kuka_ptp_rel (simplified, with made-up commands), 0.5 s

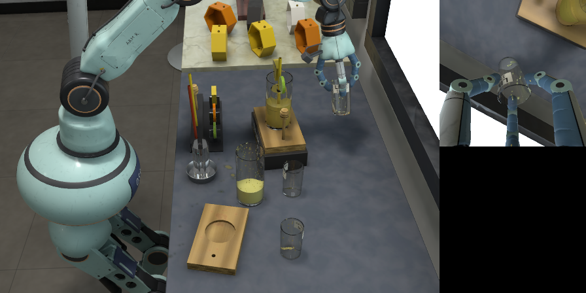R joints -7 33 67 -14 64 -76, 628 26 203, 18 -17 -97, 6 98 -16, 45, tips 0 -31 146, 27 15 146, -27 15 146. Torso joints 272. Base. Camera 306 -1176 997, 0 78 -63, 100 -3 -4

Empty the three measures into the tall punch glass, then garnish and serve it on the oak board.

PTP_REL {A1 -5.13, A2 8.61, A3 -8.85, A4 9.64, A5 -0.58, A6 5.75}
GRIP(29.9)
SET_thumb({thumb_x 0.0, thumb_y -0.9, thumb_z 0.0})
SET_middle({middle_x -0.8, middle_y 0.4, middle_z 1.0})
